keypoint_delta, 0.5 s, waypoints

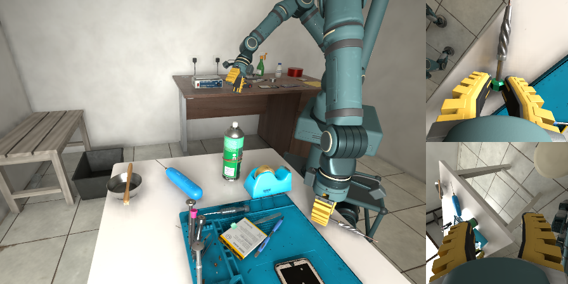R 94 230 968, -33 80 -50, 42 60 68, 61. L 282 399 407, 3 100 -2, -65 0 -76, 17. Camera 415, 1 46 89, 100 -3 0

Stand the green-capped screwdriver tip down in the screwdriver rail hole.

R500500500501503502498498496 L508500475499500487505501510
